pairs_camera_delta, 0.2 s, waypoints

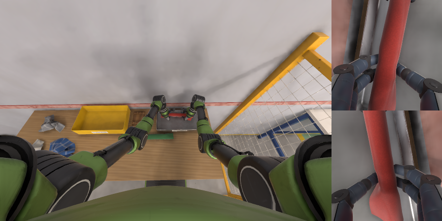R 159 39 1003, -33 21 92, 10 -96 26, 18, tips 0 -19 144, 12 17 147, -12 15 147. L 33 40 1003, 33 22 92, 11 96 -26, 12, tips 0 16 143, 12 -15 146, -12 -10 145. Base. Head 0 58. Camera 923, 0 -53 -85

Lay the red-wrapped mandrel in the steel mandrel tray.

R: position x=+0 y=-2 z=+13 rotation rx=+0.2 ry=+0.6 rz=+0.1 grip=-14 thumb thumb_x=+0 thumb_y=+28 thumb_z=-14 index index_x=+0 index_y=-28 index_z=-12 middle middle_x=+0 middle_y=-24 middle_z=-12 | L: position x=+0 y=-2 z=+13 rotation rx=+0.4 ry=-0.1 rz=+0.0 grip=-11 thumb thumb_x=+0 thumb_y=-25 thumb_z=-13 index index_x=+0 index_y=+25 index_z=-12 middle middle_x=+0 middle_y=+19 middle_z=-9
